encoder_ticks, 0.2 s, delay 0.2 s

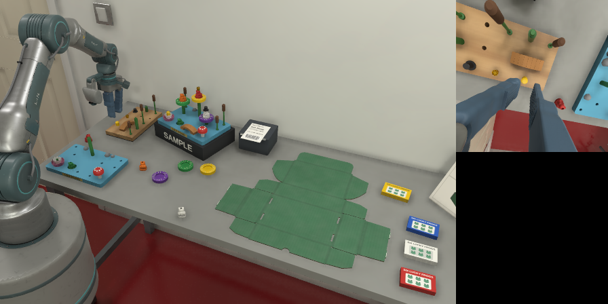R joints -18 46 80 1 59 -75, 633 196 81, -7 0 -100, -100 -3 7, 23. Torso joints 134. Base. Camera -438 -874 901, 73 37 -57, 45 -89 -1
1848,2566,2954,2064,2715,1197,23,134,0,0,2048

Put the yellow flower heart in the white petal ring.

1850,2573,2941,2061,2714,1196,23,134,0,0,2048
